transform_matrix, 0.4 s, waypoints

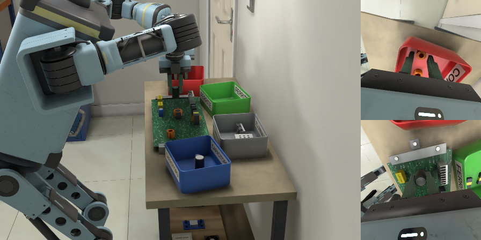R 420 125 50, 0 -1 -100, 99 -13 0, 25. L 488 345 19, 1 0 -100, 99 -15 1, 33. Base. Camera 129 -1362 660, 18 88 -44, 98 -21 -2
right matrix: 0.127 0.992 -0.003 0.420 0.992 -0.127 -0.006 0.125 -0.006 -0.002 -1.000 0.050; gripper: 0.025
left matrix: 0.147 0.989 0.006 0.488 0.989 -0.147 0.002 0.345 0.003 0.006 -1.000 0.019; gripper: 0.033
base: 0.000 0.000 0.000

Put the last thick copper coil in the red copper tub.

right matrix: 0.128 0.992 -0.004 0.414 0.992 -0.128 -0.005 0.059 -0.005 -0.003 -1.000 0.083; gripper: 0.000
left matrix: 0.147 0.989 0.006 0.476 0.989 -0.147 0.002 0.299 0.002 0.005 -1.000 0.071
